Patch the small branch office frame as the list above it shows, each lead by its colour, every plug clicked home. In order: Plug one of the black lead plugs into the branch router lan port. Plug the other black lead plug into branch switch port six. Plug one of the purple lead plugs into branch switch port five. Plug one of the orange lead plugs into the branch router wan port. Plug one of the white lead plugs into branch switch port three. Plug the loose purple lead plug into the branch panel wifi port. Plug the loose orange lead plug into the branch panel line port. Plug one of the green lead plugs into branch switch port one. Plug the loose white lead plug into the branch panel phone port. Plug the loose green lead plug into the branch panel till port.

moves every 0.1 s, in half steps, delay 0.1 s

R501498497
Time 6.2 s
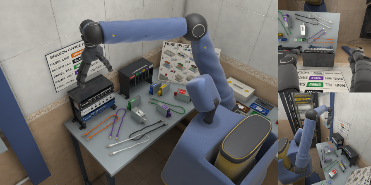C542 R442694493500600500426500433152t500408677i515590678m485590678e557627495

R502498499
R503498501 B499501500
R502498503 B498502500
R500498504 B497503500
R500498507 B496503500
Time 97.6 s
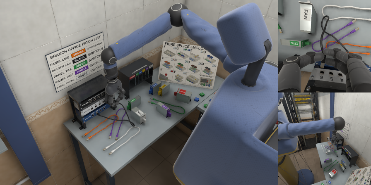C542 R461769523506600502431505427000t500487659i515506660m485512660e549641557

Ri500493496
hold
R498496497
hold
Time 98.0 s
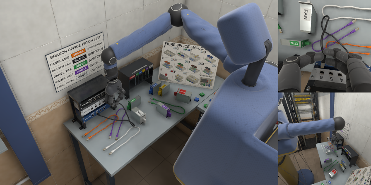C542 R461769523505600502432505427000t500487659i515506661m485512660e549641556

R500496496
hold
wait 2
R499498498501498497500
R497498502500498496500
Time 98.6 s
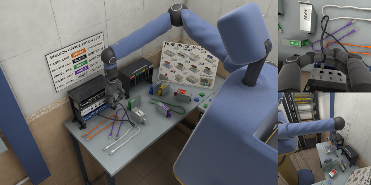C542 R461769523505600502432505427000t500487659i515506661m485512660e549641556

R494496506
R493496508
R492498507
R492498507
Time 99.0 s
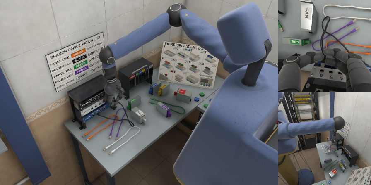C542 R460769524507600502432506427000t500487659i515506661m485512660e548641555

R493498504
R495496503
R496498500
R496498500
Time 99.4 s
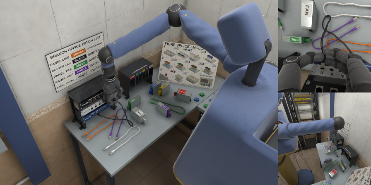C542 R459769526507600502432506427000t500487659i515506661m485512660e547641555

R497498499m500493497
R501496497t500510495i500491495m500492496
hold
hold
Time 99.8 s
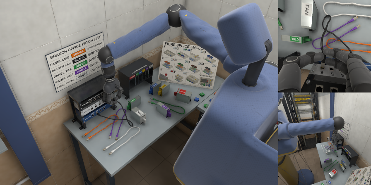C542 R458769526507600502432506427000t500487659i515506661m485512660e547641555

Rt500510494m500491496
hold
hold
R500494496t500508496i500493496m500493497e493496495
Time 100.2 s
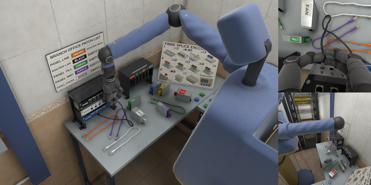C542 R458769526507600502432506427000t500487659i515506661m485512661e547641555

R501492495e491482492
R501492497e490476490
Re491484492
R498494497
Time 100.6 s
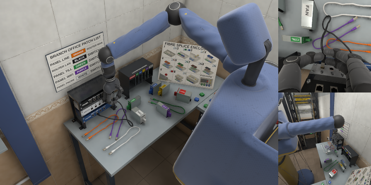C542 R459768526507600502432506427000t500487659i515506661m485512661e546637554

R501498497499500498500
R499496498
R498496497
hold
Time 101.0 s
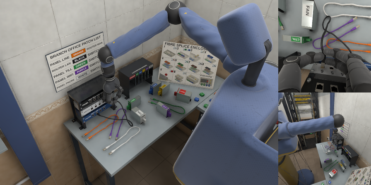C542 R458768526508600501432506427000t500487659i515506661m485512661e545637554

hold
R500496496m500493496
hold
R499496498503496501500
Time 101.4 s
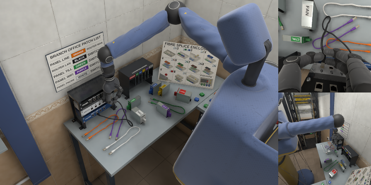C542 R458768526508600501432506427000t500487659i515506661m485512661e545637553

R500498500503494501500
R500498500501492502500
R501498502501494502500
R500498500501496502500
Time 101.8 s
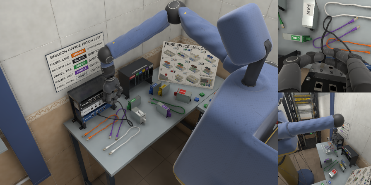C542 R458768526507600502435507424000t500487659i515506661m485512661e545636553

R499498498
hold
hold
R499498498503500501500t500510494i500491494m500491495
R497498499504500502500t500511493i500490494m500490495
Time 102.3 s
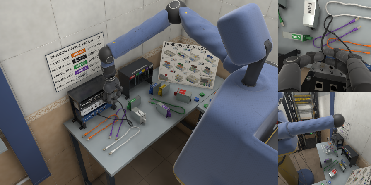C542 R458768527506600503436506423000t500487659i515506661m485512661e546636554

R497498499502498503500t500513492i500489493m500489494e500498500
R497498502503498505500t500514491i500487492m500488493
R494498506505498504500t500515490i500486491m500487492
R492498507505498504500
